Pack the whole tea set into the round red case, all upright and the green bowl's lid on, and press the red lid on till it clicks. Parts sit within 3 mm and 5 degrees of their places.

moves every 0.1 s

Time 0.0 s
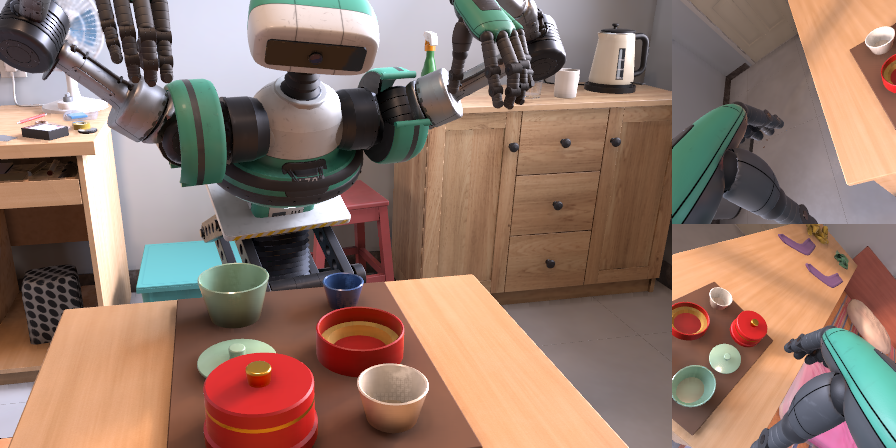C520 R446522443501600500540499408096t515488623i521606624m504606625r487607622l472604602e381519512 L547537484500600500461500592096t515512623i521394624m504394625r487393622l472396602e589530561

hold
B502501497
B508504489
B516507478
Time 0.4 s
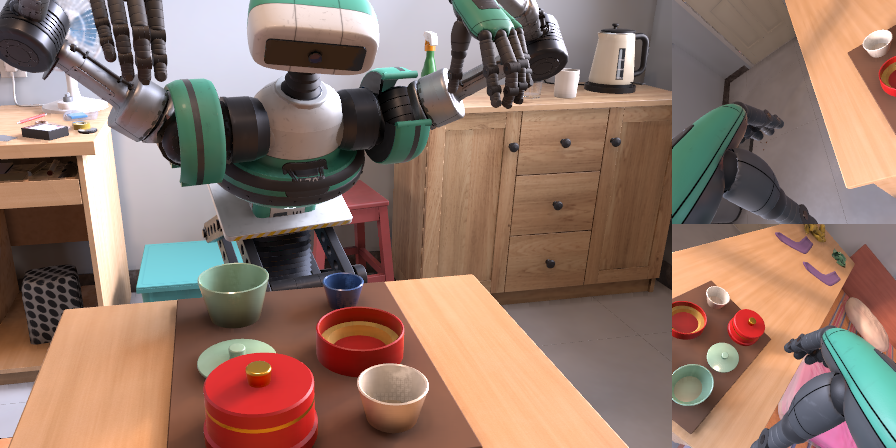C520 R444522442501600499538499407096t515488623i521606624m504606625r487607622l472604602e381519512 L546536481500600500463500593096t515512623i521394624m504394625r487393622l472396602e590530558

R502501498 B523510468
B528512460
R500500499 L500500499 B531514455
B532514454
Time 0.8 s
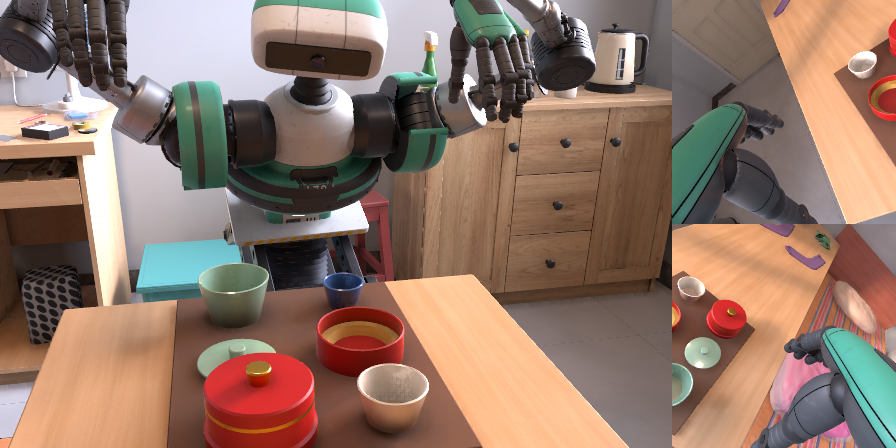C520 R438522437501600500528499404096t515488623i521606624m504606625r487607622l472604602e382519514 L542537464500600500473500596096t515512623i521394624m504394625r487393622l472396602e594530536

B531513456
B528512460
B523511467
B517508477
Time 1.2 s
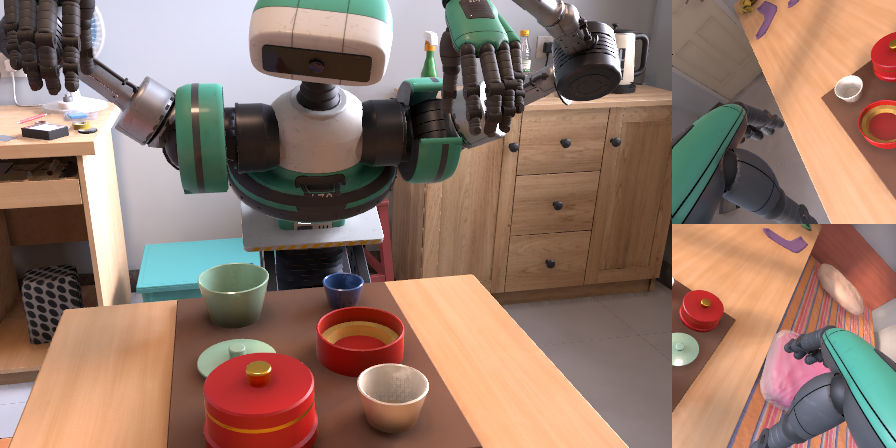C520 R428522432501600500516500401096t515488623i521606624m504606625r487607622l472604602e382519515 L536537447500600501484499599096t515512623i521394624m504394625r487393622l472396602e596530512

B509504488
hold
hold
hold
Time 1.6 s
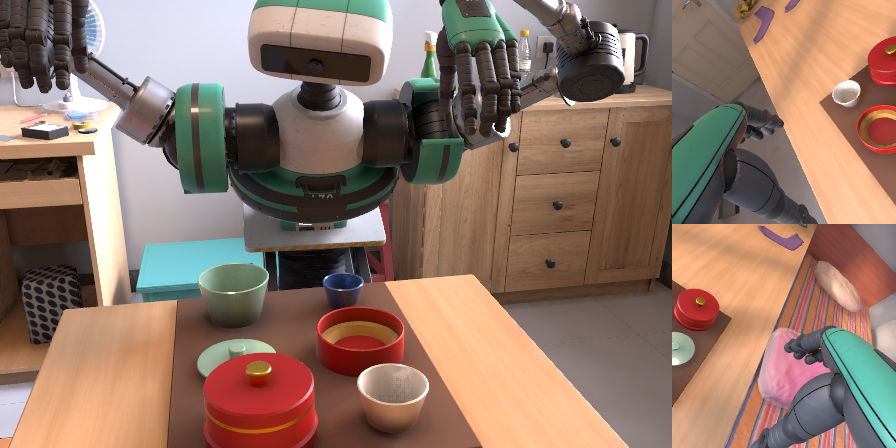C520 R426522432501600499514499401096t515488623i521606624m504606625r487607622l472604602e382519516 L534536445500600500487500599096t515512623i521394624m504394625r487393622l472396602e596530508

hold
hold
hold
hold
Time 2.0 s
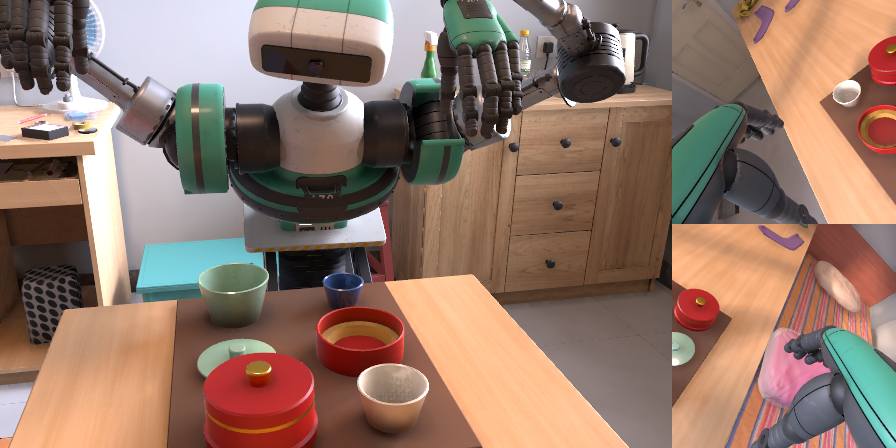C520 R427522431501600499514499401096t515488623i521606624m504606625r487607622l472604602e382519515 L535537444500600500487500599096t515512623i521394624m504394625r487393622l472396602e596530508

Lt501499500i500499500
Lt524485503i501491496m500495499r500499500
Lt552455494i503480490m500483497r499490497l499497498
Lt557427475i505465476m500470490r497479491l496495496
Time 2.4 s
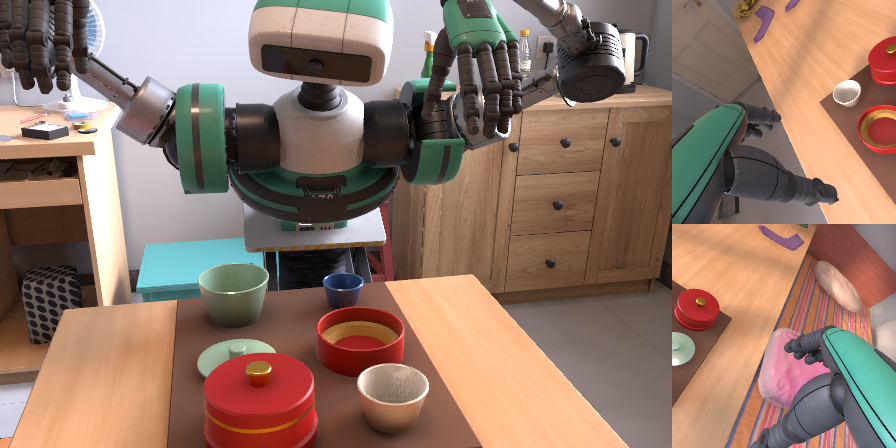C520 R427522431501600499514499401096t515488623i521606624m504606625r487607622l472604602e382519516 L535537444500600500486500599088t557484622i523381618m504381623r487386620l471395602e596530508

Lt527413457i505469475m500464481r496475486l491488490
Lt492429459i503484484m500473482r496476482l489482483
Li501495494r498485487
Lt486486492i500501501m501497497r499495496l497496496
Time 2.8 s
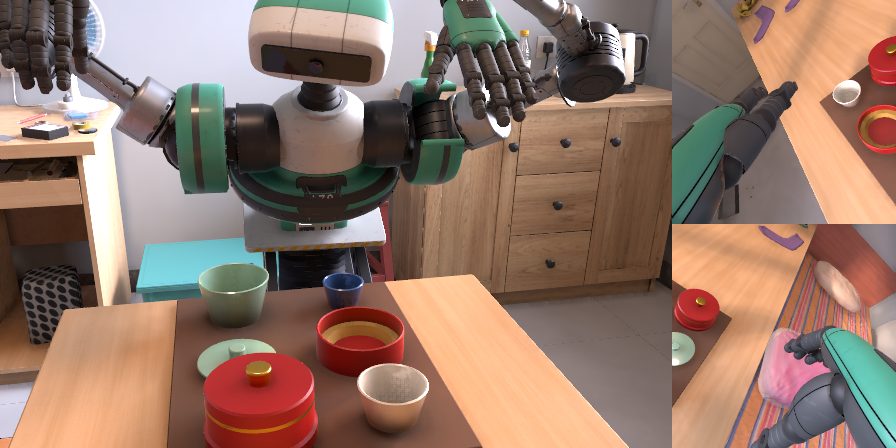C520 R427522431501600499514499401096t515488623i521606624m504606625r487607622l472604602e382519516 L535537444500600500486500599033t564401577i527357597m504349604r483359601l461379588e596530508

Lt494499503i501506507m501514511r500504504l499498498
Lt492507510i502514513m500561522r502539520l501515511
Lt486514515i502526519m500601492r506587505l508554515
Lt477518513i502519513m501588449r507594460l516580487
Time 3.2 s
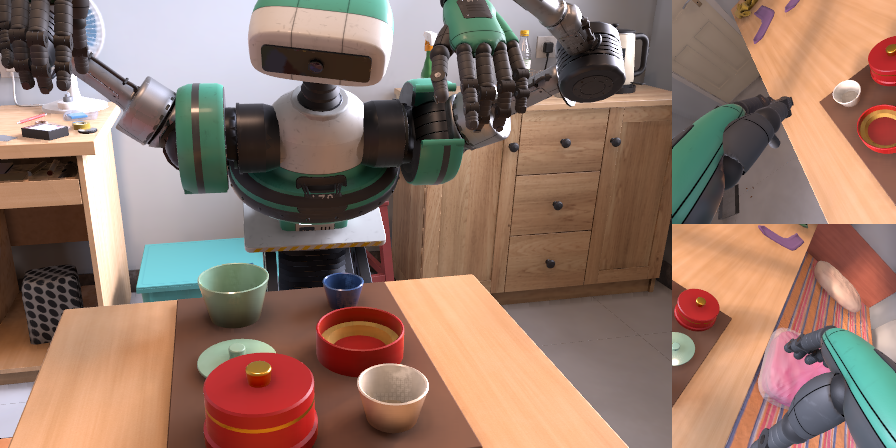C520 R427522431501600499514499401096t515488623i521606624m504606625r487607622l472604602e382519516 L535537444500600500487500599000t550410590i529378615m507438614r487429617l466419605e596530508

Lt480513507i501512507m499545444r505558441l514562457
Lt487507504i500509504m500508470r502515457l511524454
Lt495503501m501501493
Lt499502500m500499494r500499494l501499493
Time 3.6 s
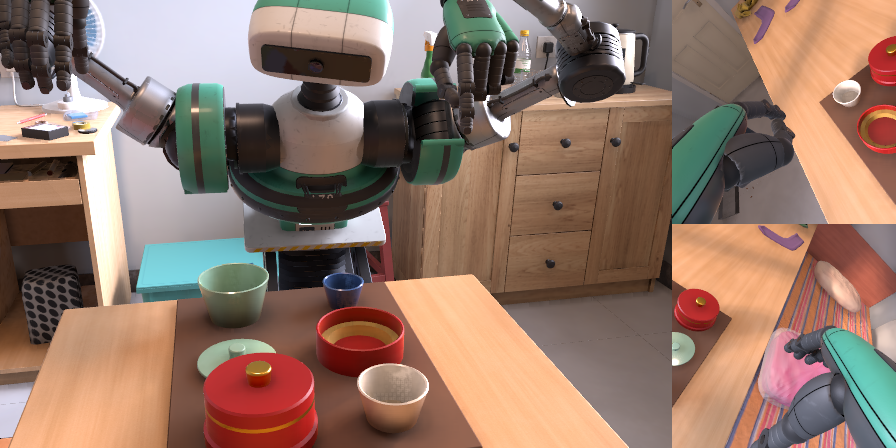C520 R427522431501600499514499401096t515488623i521606624m504606625r487607622l472604602e382519516 L535537444500600500486500599000t533420595i529389621m505461569r490464563l478463557e596530508

Rt502501500i500501500 Lt500502500r500499496l500500497
Rt524515503i501509496m500505499r500501500
Rt552545494i502520490m500517497r499510496l499503498 Lt500501500l500500499
Rt556573475i505535476m500530490r498521491l496505496
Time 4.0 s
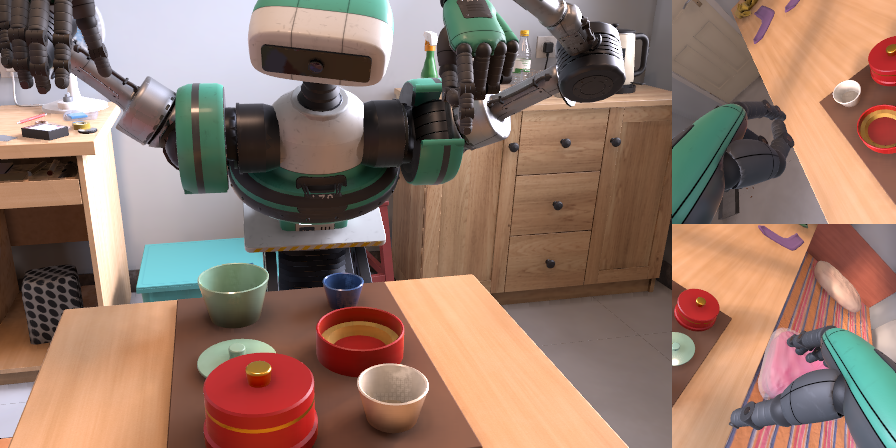C520 R427522431501600499514499401088t557516622i523619618m504619624r487613619l471605602e382519516 L535537444500600500487500599000t533422595i529390621m505460564r490463559l478463554e596530508

Rt527587457i505531475m500536481r496525487l491512490
Rt492571459i503516484m501527482r496524482l489518483
Rt479540476i501505494
Rt485515492i500500499m500503497r499506495l497504496
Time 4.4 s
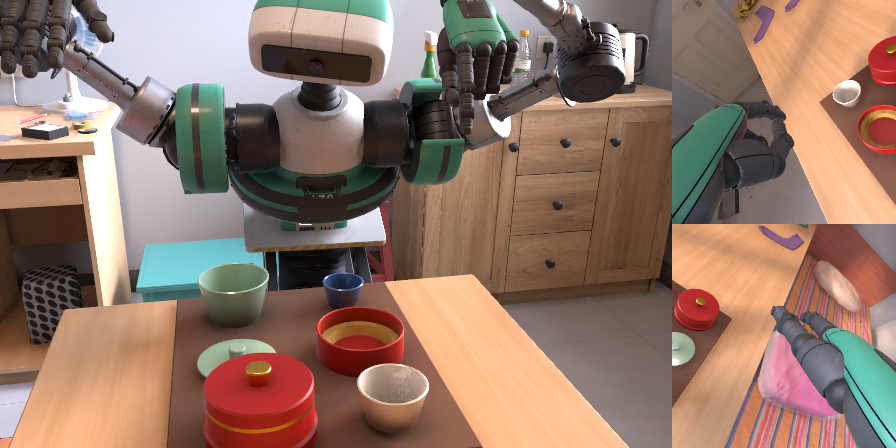C520 R427522431501600499514499401033t563599577i526643597m505652604r483641601l461621588e382519516 L535537444500600500487500599000t533422595i529390621m505460564r490463559l478463554e596530508

Rt494501502i501495506m500486511r500497504l499502498
Rt493493510i502488512m500434521r502461521l501486511
Rt486486515i502475519m501397489r506412506l508446515
Rt478482513i502476517m501414450r507405461l516420487
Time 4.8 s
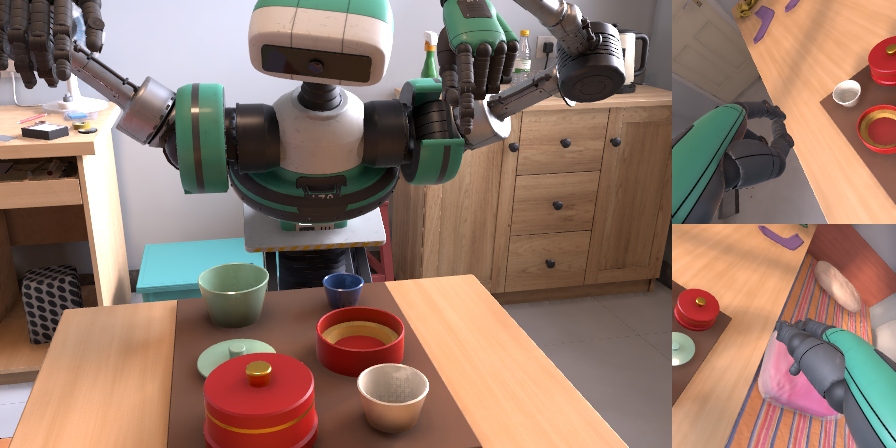C520 R427522431501600500514499401000t549590590i529624614m504559612r487571618l466581608e382519516 L535537444500600500487500599000t533422595i529390621m505460564r490463559l478463554e596530508

Rt480488507i500481510m501460442r504443438l514437455
Rt488493503i500490504l511477452
Rt495497500
Rt498497502m500500497r500501495
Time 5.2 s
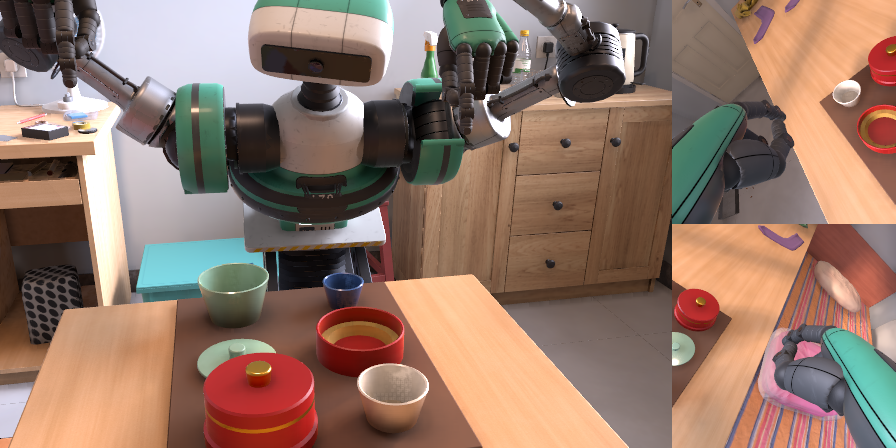C520 R427522431501600499514499401000t533580594i529610621m505540565r490537560l478537556e382519516 L535537444500600500487500599000t533422595i529390621m505460564r490463559l478463554e596530508

Rt500498500
R498500501l500500499
R494500502
R489501503500501500500e496502506
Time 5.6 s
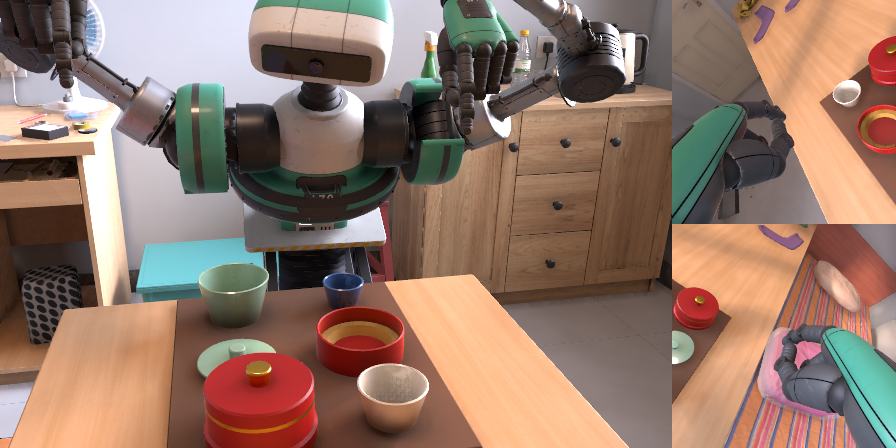C520 R426522432501600499514499401000t533579594i529610621m505540564r490537558l478537555e382519516 L535537444500600500487500599000t533422595i529390621m505460564r490463559l478463554e596530508

R485501504500502500500e495503509
R481501506500502499500e493505511
R476503508500502499500e491508512
R472505509500502499500e490511514
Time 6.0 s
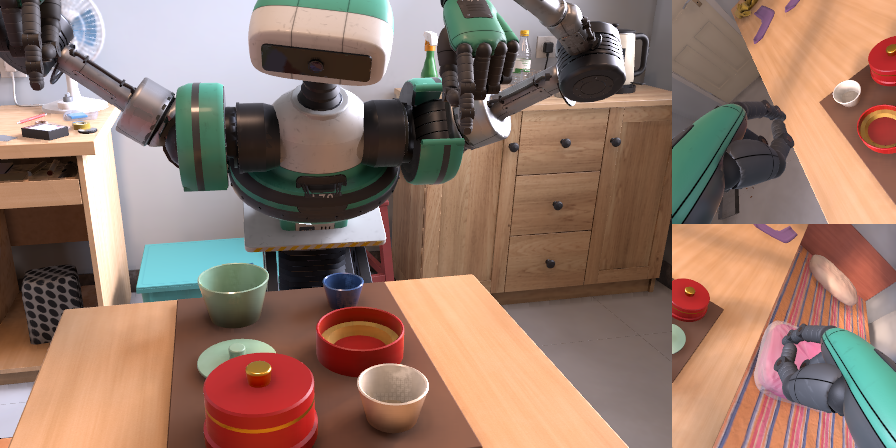C520 R418523434502600499511499401000t533579594i529610621m505540564r490537558l478537554e378521520 L535537444500600500487500599000t533422595i529390621m505460564r490463559l478463554e596529508

R471508510501502499500e489513515
R470510511501501498500e488515515
R470512512501501497500e487517516
R470516512502500497500e487520514
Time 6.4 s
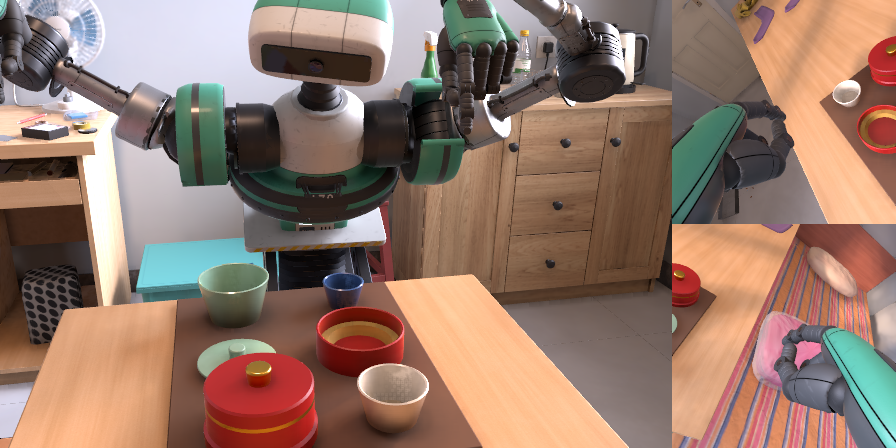C520 R403528439506600500509500400000t533579594i529610621m505540564r490537558l478537554e373528527 L535536445500600500487500599000t533422595i529390621m505460564r490463559l478463554e596530508

R473520512502498497500e488522513
R477523510502497496500e488524511
R482525509502495495500e489526507
R487526507502493495500e490526504
